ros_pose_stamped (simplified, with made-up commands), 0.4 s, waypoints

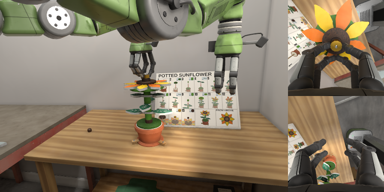R 455 -337 279, 0 0 -100, -100 1 0, 49, tips 18 -33 147, 18 32 147, -18 32 146, -18 -32 147. L 533 -11 302, 0 0 -100, -95 32 0, 22, tips 19 19 146, 18 -19 146, -18 -5 141, -18 6 142. Base. Camera -102 -366 402, 84 47 -26, 47 -88 -7
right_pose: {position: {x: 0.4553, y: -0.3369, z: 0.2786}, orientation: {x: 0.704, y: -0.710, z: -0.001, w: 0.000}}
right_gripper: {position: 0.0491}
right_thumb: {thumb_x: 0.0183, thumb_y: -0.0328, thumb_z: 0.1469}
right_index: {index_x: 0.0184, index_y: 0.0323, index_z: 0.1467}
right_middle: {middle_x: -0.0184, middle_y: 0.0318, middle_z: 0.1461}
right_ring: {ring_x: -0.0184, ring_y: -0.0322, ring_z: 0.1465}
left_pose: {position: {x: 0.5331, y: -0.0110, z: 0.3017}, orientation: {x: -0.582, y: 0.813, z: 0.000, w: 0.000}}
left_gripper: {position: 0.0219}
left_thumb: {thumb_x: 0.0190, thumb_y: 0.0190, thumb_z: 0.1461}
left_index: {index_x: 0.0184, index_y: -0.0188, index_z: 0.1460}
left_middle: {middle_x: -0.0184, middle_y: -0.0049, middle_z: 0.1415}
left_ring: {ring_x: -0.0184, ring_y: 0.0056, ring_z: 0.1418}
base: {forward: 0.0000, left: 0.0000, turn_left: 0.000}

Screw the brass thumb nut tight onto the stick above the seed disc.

right_pose: {position: {x: 0.4557, y: -0.3371, z: 0.2787}, orientation: {x: 0.704, y: -0.710, z: -0.001, w: 0.001}}
right_thumb: {thumb_x: 0.0182, thumb_y: -0.0329, thumb_z: 0.1469}
right_index: {index_x: 0.0184, index_y: 0.0328, index_z: 0.1467}
right_middle: {middle_x: -0.0184, middle_y: 0.0320, middle_z: 0.1461}
right_ring: {ring_x: -0.0184, ring_y: -0.0325, ring_z: 0.1466}
left_pose: {position: {x: 0.5445, y: -0.0223, z: 0.3018}, orientation: {x: -0.157, y: 0.988, z: 0.002, w: -0.001}}
left_gripper: {position: 0.0073}
left_thumb: {thumb_x: 0.0188, thumb_y: -0.0033, thumb_z: 0.1367}
left_index: {index_x: 0.0184, index_y: 0.0130, index_z: 0.1307}
left_middle: {middle_x: -0.0184, middle_y: 0.0115, middle_z: 0.1327}
left_ring: {ring_x: -0.0184, ring_y: -0.0110, ring_z: 0.1330}
base: {forward: 0.0000, left: 0.0001, turn_left: 0.000}
